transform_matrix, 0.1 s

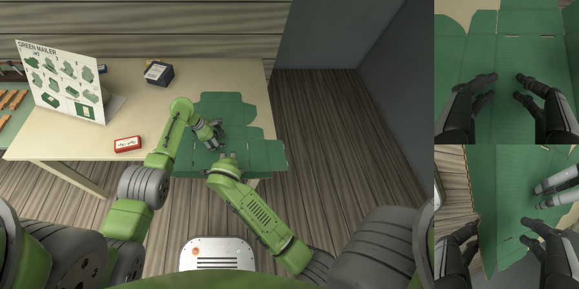R 408 -50 864, 51 -13 -85, 86 7 51, 62, tips 18 -46 146, 18 32 147, -18 32 147, -18 -47 147. L 549 -11 828, 2 -54 -84, -100 0 -2, 30, tips 19 23 146, 18 -23 147, -18 -29 148, -18 20 146. Base. Head 0 59. Camera 96 0 1554, 52 0 -86, 0 -100 0
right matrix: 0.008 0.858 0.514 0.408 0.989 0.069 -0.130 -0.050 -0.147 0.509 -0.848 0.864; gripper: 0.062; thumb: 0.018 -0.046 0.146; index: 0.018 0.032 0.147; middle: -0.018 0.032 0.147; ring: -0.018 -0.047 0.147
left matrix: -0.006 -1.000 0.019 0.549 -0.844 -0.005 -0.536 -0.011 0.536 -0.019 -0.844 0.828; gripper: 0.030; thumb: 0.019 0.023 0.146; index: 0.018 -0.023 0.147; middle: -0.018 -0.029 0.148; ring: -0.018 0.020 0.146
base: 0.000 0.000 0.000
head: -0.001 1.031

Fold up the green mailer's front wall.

right matrix: 0.006 0.886 0.463 0.426 0.994 0.044 -0.096 -0.052 -0.105 0.461 -0.881 0.873; gripper: 0.000; thumb: 0.018 -0.010 0.137; index: 0.018 -0.010 0.127; middle: -0.018 -0.010 0.127; ring: -0.018 0.008 0.127
left matrix: -0.001 -1.000 0.000 0.543 -0.844 0.001 -0.536 -0.011 0.536 0.000 -0.844 0.812; middle: -0.018 -0.036 0.149; ring: -0.018 0.049 0.150
